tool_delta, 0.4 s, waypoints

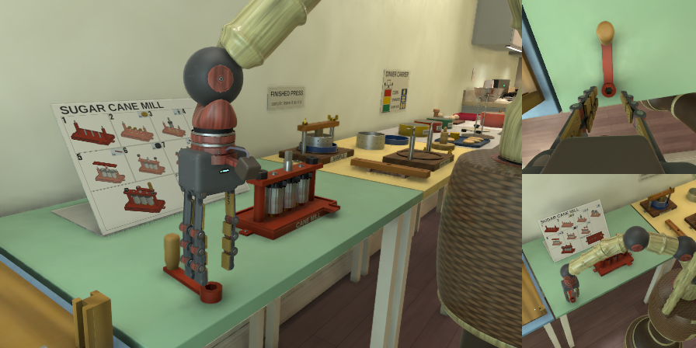R -65 292 589, 0 100 0, 72 0 69, 48. Base. Camera 355, 1 25 97, 100 -3 0

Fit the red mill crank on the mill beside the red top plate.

R503500539 B500500500
